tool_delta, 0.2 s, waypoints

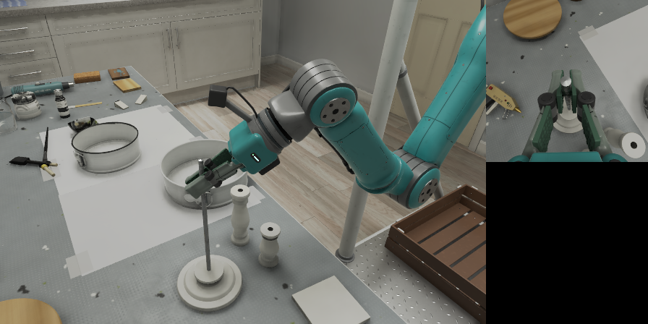R -71 332 438, -78 62 -8, -11 0 99, 6. Camera 574, 0 55 83, 100 0 0

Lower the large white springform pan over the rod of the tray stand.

R507499498500500500494
